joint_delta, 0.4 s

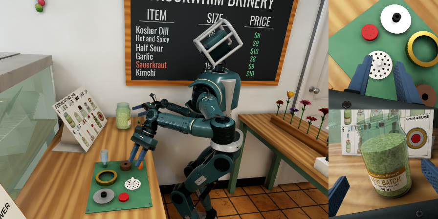R joints 17 8 -26 99 -125 36 -37, 539 32 908, 61 77 -15, 78 -62 0, 110. L joints 95 123 -105 136 -134 83 89, 229 558 921, 17 53 -83, 95 -32 -1, 34. Torso joints 369. Base. Camera -183 1214 1454, 37 -86 -36, -91 -42 5

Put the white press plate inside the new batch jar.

R500500500500500500500500 L500473384448418418550500 B500500500
